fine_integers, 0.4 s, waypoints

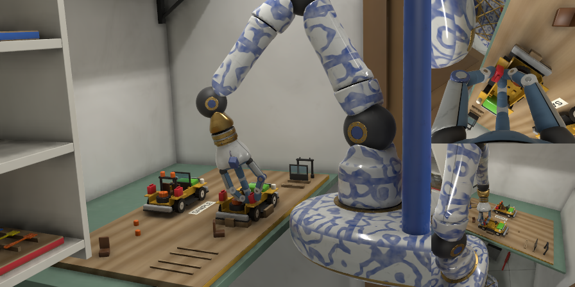R 340 45 75, -27 -13 -95, 96 -4 -27, 5, tips 0 -22 144, 5 0 145, -4 0 145. Base. Camera -203 1212 471, 46 -86 -20, -89 -46 -6
34049,4453,7521,-21548,-21043,4449,484,0,-2220,14441,467,-6,14463,-438,19,14507,0,0,0

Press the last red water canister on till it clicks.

33803,4485,7651,-21556,-20996,4410,5002,0,1446,12123,-3629,-2050,9682,3678,-2162,9430,1,8,4
